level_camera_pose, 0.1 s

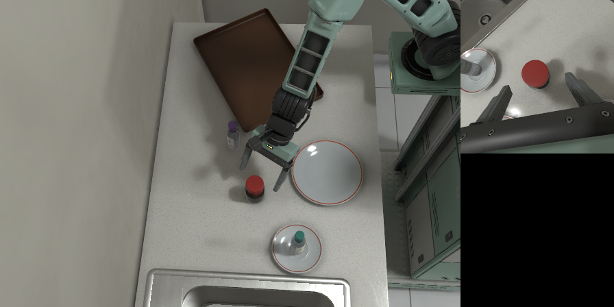R 10 1194 481, -33 83 -46, -81 0 58, 92. Camera 1285, -5 91 41, 100 6 0
R502798370467583454419500558092

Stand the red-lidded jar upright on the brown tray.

R500807367467582454419500558092
